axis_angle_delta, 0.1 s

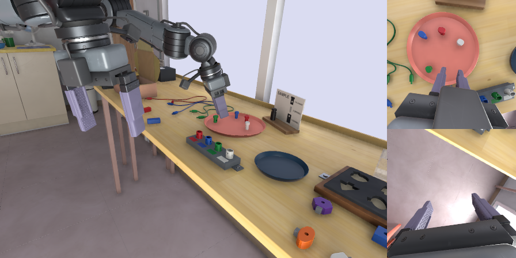R 386 39 164, 2 12 -99, 82 56 8, 94. L 230 424 66, 14 30 -94, 91 -41 1, 27. Base. Camera 752 -43 312, -75 52 -41, 56 83 1

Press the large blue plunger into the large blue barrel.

right position: 0.0 0.0 0.0
left position: -0.9 2.3 0.1; rotation: 0.00 0.00 1.00 14.0
base: 0.0 0.0 0.0
